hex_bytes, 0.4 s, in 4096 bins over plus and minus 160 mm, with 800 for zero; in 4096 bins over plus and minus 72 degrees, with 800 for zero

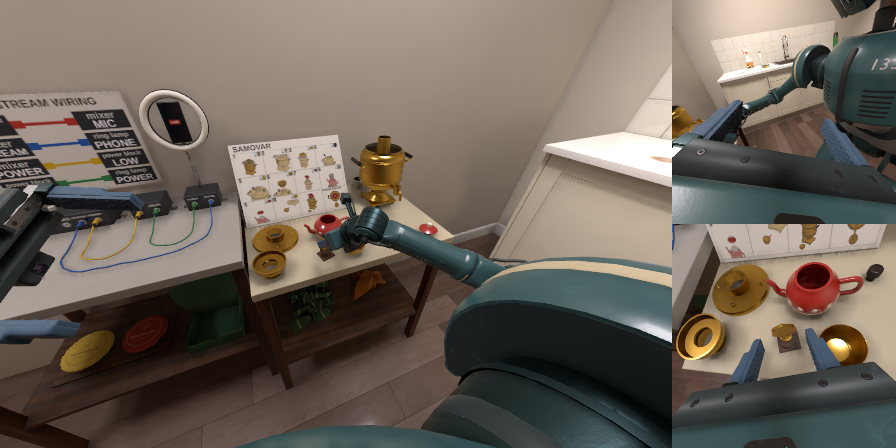R -15 421 505, -43 68 59, 81 0 59, 58. L -218 141 147, 100 7 5, 2 38 -92, 110. Base. Camera 504, 0 58 81, 100 0 0

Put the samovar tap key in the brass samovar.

80E80397F800800800785800800800800800800000800800800
